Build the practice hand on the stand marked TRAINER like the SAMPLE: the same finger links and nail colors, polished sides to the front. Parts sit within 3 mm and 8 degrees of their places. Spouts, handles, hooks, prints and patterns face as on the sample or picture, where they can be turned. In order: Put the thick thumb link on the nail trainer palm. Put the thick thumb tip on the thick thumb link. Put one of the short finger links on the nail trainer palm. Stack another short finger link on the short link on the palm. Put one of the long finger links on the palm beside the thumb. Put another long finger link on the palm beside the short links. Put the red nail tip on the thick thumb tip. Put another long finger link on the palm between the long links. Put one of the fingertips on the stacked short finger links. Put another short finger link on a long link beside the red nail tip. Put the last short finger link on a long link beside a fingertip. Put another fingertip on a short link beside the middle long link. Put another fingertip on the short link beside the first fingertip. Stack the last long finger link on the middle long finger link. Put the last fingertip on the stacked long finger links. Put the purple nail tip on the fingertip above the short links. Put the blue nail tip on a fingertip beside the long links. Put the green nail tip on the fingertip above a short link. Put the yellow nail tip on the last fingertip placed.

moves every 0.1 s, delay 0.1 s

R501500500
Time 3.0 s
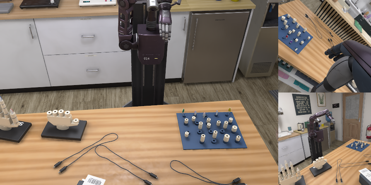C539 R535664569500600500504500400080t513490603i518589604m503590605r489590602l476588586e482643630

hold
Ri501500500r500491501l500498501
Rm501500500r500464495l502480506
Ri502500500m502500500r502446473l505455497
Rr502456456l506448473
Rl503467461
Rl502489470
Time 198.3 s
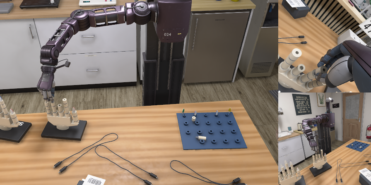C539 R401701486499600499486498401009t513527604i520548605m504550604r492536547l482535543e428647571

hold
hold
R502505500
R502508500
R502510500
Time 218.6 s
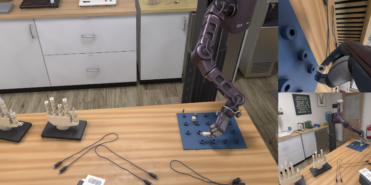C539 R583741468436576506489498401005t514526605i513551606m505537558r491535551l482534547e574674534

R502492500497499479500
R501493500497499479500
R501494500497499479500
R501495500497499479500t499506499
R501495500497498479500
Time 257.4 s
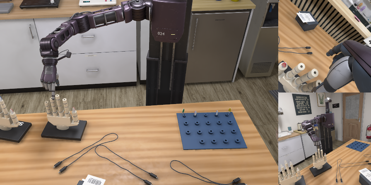C539 R408691485501600498503498400060t512490603i513589604m505536563r492534556l482533550e426651572

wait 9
R510501502t501516501i500483501
R521504504500499500500
R535508506500498500500t500514501i500485501
R546511508500497500500t500511500i500487500e495499515
R555513509501497500500t500513500i500487500
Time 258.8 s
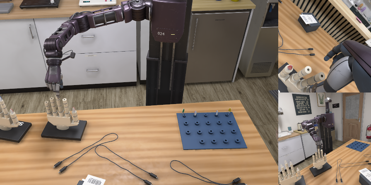C539 R414692486501600498504498400037t513505605i513573605m505537562r492534556l482533550e425652575

R560513510501496500500t500512500i500488500
R562514511501496500500t500510500i500495500
R562514511501496500500t500502500i500496500
R561515511501496499500t500503500
R561516511501495499500t500502499i500496499
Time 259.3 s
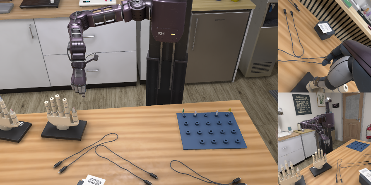C539 R440699491500600499509499400016t513519605i513559605m505537562r492534556l482533550e424653580

R561517511501494500500t500509498i501491498m500500498r500500498l500500499
R561518510501493500500t500504499i500497499m500500499r499500500l501500500
R561518510500492500500t500508499i500494499m500500499r500500498l501500499e507511483
R560519509500492500500t499497501i499505501m500500501r500500501l500500501
R561519509500492500500
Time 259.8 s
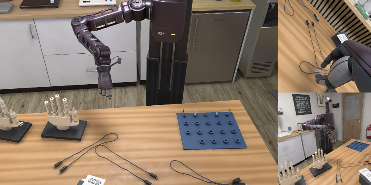C539 R468707496501600500519500402007t513525604i513552604m505537561r491534555l482533549e427658574

R561519509500493500500t500495501
R561518508500494500500
R560518508500494500500
R561518509500495500500
R561517509500495500500e530523469
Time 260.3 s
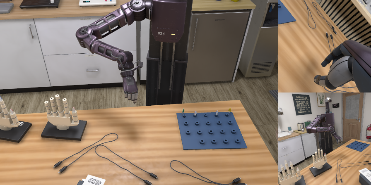C539 R496716499500600500530500404012t513522605i513557605m505537562r492534556l482533550e435667562

R561517509500496500500
R561516508500496500500
R561517508500497500500
R562517508500497500500
R562516508499497500500e548516474
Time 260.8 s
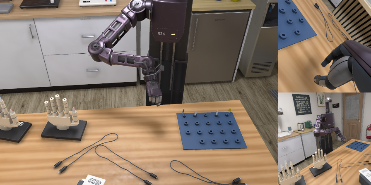C539 R524724503500600501536501407012t513522605i513557605m505537562r492534556l482533550e451679548

R561516508499497500500e548507473
R561516508499497500500e550499472
R561516508500497500500e553504478
R558515508e553508485
R554515508500498500500e550512493
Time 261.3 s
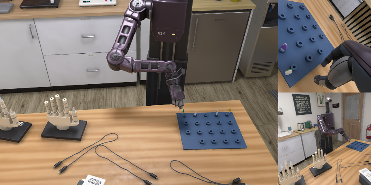C539 R552732506500600500540500408012t513522605i513557605m505537562r492534556l482533550e475684536

R545513507
R537511505500498500500
R525510504
R515509502
R507506502
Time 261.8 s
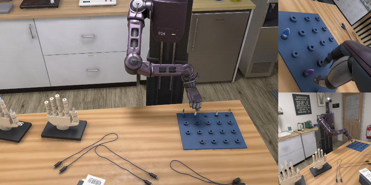C539 R572738509500600500543501410012t513522605i513557605m505537562r492534556l482533550e494688534

hold
hold
R500500500
hold
R499504500t500506500i500497501
R499511500
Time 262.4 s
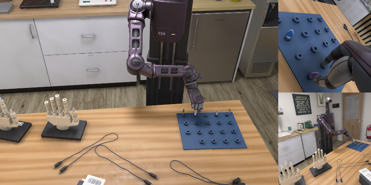C539 R574739509500600500543500410012t513522605i513557605m505537562r492534556l482533550e496689535

R498516500i500495500
R499517500t500505500i501493500
R500513500t500504500i501493500
Rt500505500i501494500
Rt500505500i501493500
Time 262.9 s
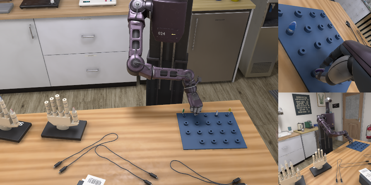C539 R573746509500600500543500410000t513530605i513549606m505537562r492534556l482533550e496692537

Rt500505500i501494499
Rt499502499i500496499
Rt500506498i500494498m500500499r500500499l501500499
Rt501507497m500500497r500500497l501500498
Rt501508498i501493498
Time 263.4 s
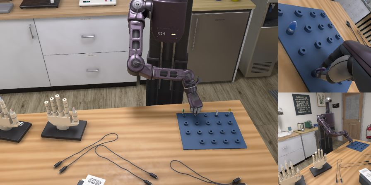C539 R573746509500600500543500410000t512532605i514545606m505537561r492534555l482533550e496692537

R500496501t501507498m500500497l500500498
R500489501m500500497r500500498l500500498e498493495
R496484500r500500498
R488483498500502500500
R475484496500504500500m500500499r500501498l500501499
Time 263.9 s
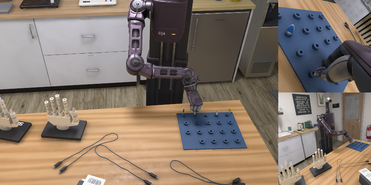C539 R572742509500600500543500410000t513533605i514545606m505537557r492534551l482533547e495690536

R462482494500505500500
R451480493500506500500e456485499
R446478492500507500500e452471495
R444478492500507500500e452460493
R443478492500507500500e451461499
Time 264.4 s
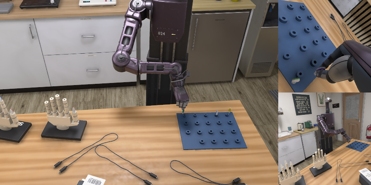C539 R552733506500600500534500406000t513533605i514545606m505537556r492535550l482534546e479684535

R443478492500507501500e452469508
R443478492500508501500e453475516
R444478492500507501500e455476520
R444478493501507500500e456476524
R444478493500507500500e458476527
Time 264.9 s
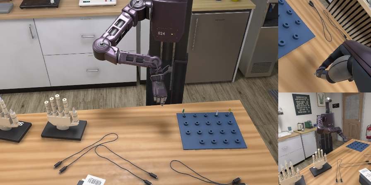C539 R525723502500600499523499403000t513533605i514545606m505537556r492535550l482534546e456669539

R443477493500507500500
R443478493500506501500
R443477493500506501500
R444478494500506501500
R444478494500506500500
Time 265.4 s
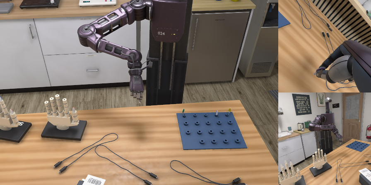C539 R498712498500600500513500401000t513533605i514545606m505537556r492535550l482534546e438658553

R443477495500505500500
R443477496500504500500
R443477497500503501500
R443478498500503501500
R442478498
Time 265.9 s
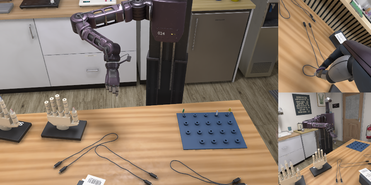C539 R471702496500600500506500400000t513533605i514545606m505537556r492535550l482534546e427650570

R442479498500503500500
R442480496500504500500
R442481495500505500500
R442481494500505501500
R441482493500506501500
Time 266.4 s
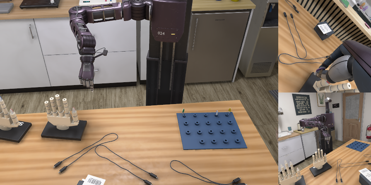C539 R443693495500600500500500400000t513533605i514545606m505537556r492535550l482534546e423646582

R441484492500507501500
R441486492500507500500
R441489491500508500500
R441492491500508501500
R443499490500508501500e505497479
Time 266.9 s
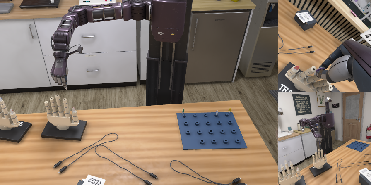C539 R415686491501600500489500401000t513533605i514545606m505537556r492535550l482534546e424645581

R448507491500507501500
R457516492500507501500
R471524495
R484526497500503501500
R494522499
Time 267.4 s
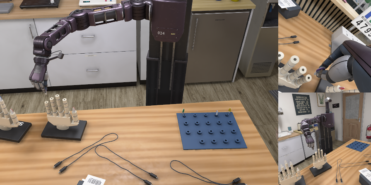C539 R394692487500600500479500402000t513533605i514545606m505537556r492535550l482534546e427646570

R499514501
R502507501
hold
hold
R502499501
hold
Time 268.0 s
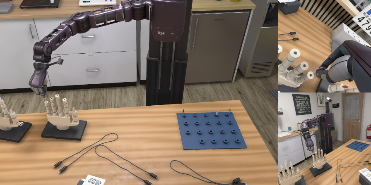C539 R393697487500600500478500402000t513533605i514545606m505537556r492535550l482534546e428649569

R502501502498500500500
R502504502495500500500
R501506503493499499500
R501506503493499499500
R501506503494499500500
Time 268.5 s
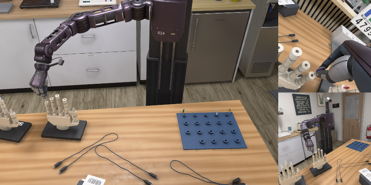C539 R393699487501600494479494402000t513533605i514545606m505537556r492535550l482534546e427650571

R502506502496500500500
R502506501
R502505501
R501504500
R501503500
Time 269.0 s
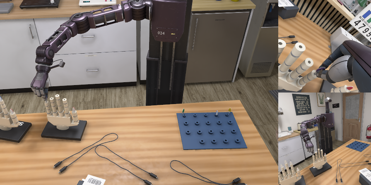C539 R393702487501599490479490403000t513533605i514545606m505537556r492535550l482534546e426652574

hold
R502501501
hold
hold
hold
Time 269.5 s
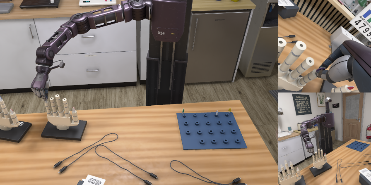C539 R393703487501599490479490403000t513533605i514545606m505537556r492535550l482534546e426653574

R502502501498501502500
R503504502497502503500
R503505502497503504500
R503505502497502503500
R502503501498501502500
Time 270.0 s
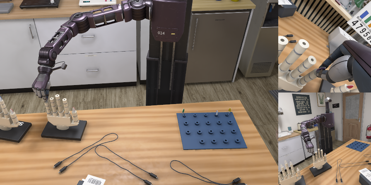C539 R394704488497599487477486404000t513533605i514545606m505537556r492535550l482534546e425653576

R502502501
hold
hold
R500502500501497500500
R500503500501494500500
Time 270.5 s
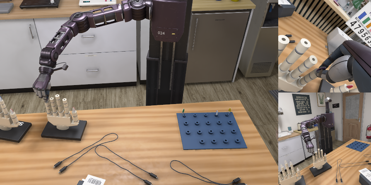C539 R394705488496599485477484404000t513533605i514545606m505537556r492535550l482534546e425653577

R500503499500494500500
hold
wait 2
R501502500t501504499i501494498l500500499
R501501500t500501500i500498500l500500499
R501500500t500499500i500501500l500500501
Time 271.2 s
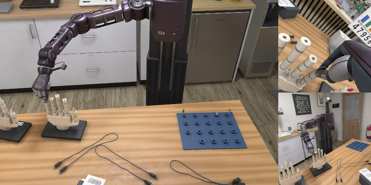C539 R393705488497599485482484403000t513533605i514545606m505537556r492535550l482534545e426654576

R502499500t500497500i500503500l500500501
R502493500t500495500i499505500
R504485500t500486500i499513499m500500503r500500502l500500501
R512476501501498500500t500490500i499511499m500500504r500499504l501499502
R524473502502497500500t500494500i500507500m500500504l501499503
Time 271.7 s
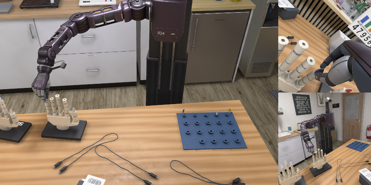C539 R394702487497599485483485403008t513524605i513554606m505537558r492535551l482534546e425653577

R539474504502495500500i500501500r500500503e494485514
R551478504502494500500m500500502r500500502
R559485505502494500500l500500501
R564491504503495499500
R565499504502496499500m500500501
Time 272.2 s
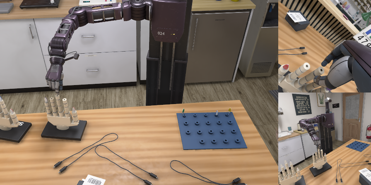C539 R414692489498599488491488401013t513521605i513558605m506536562r492534555l482533549e423647583

R564505504
R564511504501498500500
R564514504501498499500
R563517504501498499500e503504486
R562519504500498499500
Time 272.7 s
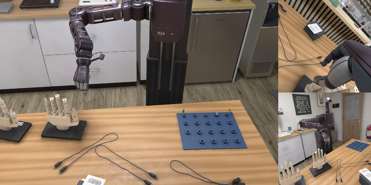C539 R443696491499599490494490401013t513521605i513558605m506536562r492534555l482533550e423648582

R562519504500498500500
R561520504500498500500
R561520504501497500500
R562521504501496499500
R561520505501495499500
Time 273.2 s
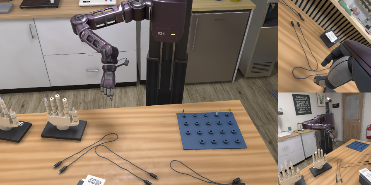C539 R471705493499600490498490400013t513521605i513558605m506536562r492534555l482533550e427653572

R562520506501494500500e520518466
R562518506502492500500e523514464
R561516506502490500500
R559514507502488500500
R556513507503488500500
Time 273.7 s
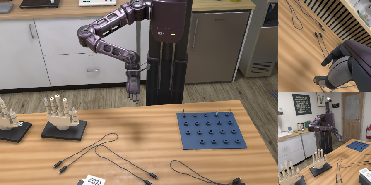C539 R500714495500600493510493401013t513521605i513558605m506536562r492534555l482533550e437661555

R549510506503490500500
R540508504502493500500
R530507504501495500500
R521505503e513503489
R512502502e508500493
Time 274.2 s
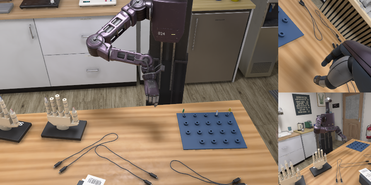C539 R519719497501600496523496403013t513521605i513558605m506536562r492534555l482533550e448667544

hold
hold
hold
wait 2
B500502505
B499506518
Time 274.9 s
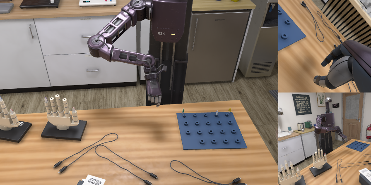C539 R521719497501600496524496403013t513521605i513558605m506536562r492534555l482533550e450667543

B499511536
B498516553
B497519562
B497520563
B498517555
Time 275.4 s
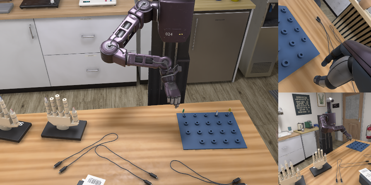C539 R546719495502600497539496408013t513521605i513558605m506536562r492534555l482533550e466667530

B498512541
R498500501 B499507522
hold
hold
hold
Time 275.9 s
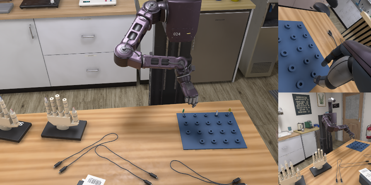C539 R562719496502600497548496412013t513521605i513558605m506536562r492534555l482533550e482667522

hold
hold
R510503504500499500500
R519507507500498500500
R533514512501497501500
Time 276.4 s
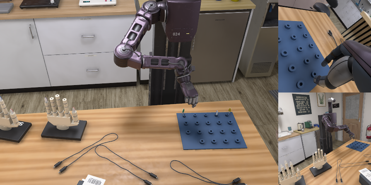C539 R563720497502600497548496412013t513521605i513558605m506536562r492534555l482533550e482668522

R544518515501495501500
R553522519501494501500e549518492
R555523520501493501500e551518495
R554524520501494501500e551517498
R551523519501495501500
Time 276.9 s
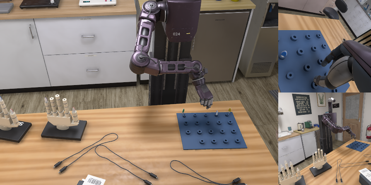C539 R584729504500600499555499417013t513521605i513558605m506536562r492534555l482533550e501675518

R544520516500496500500
R536516512500497500500
R524514509
R514512505500499500500
R506508503
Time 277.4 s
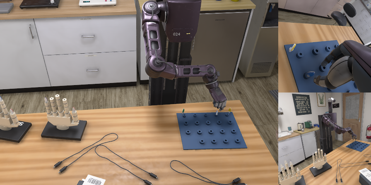C539 R601738510500600500560500420013t513521605i513558605m506536562r492534555l482533550e519682521

hold
hold
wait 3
R499500500
hold
hold
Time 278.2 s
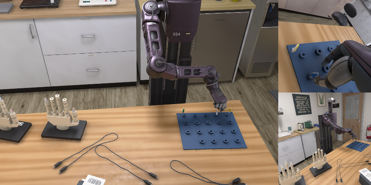C539 R602739510500600500560500420013t513521605i513558605m506536562r492534555l482533550e521684521

hold
R500508500t500506500i500495500
R499515500
R499519501t500506500i500494500e501506504
R500515501t500506500i501494500
R501509501t500505500i501494500
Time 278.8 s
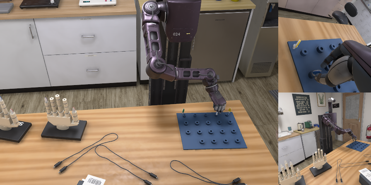C539 R601743510500600500560500420005t513526605i513553606m506536562r492534555l482533550e521685523

Rt500506500i501494500
Rt500506500i501494500
Rt500506499i501494499
Rt500505498i500495498
R500500500t501506497i501494497m500500498r500500498l500501498
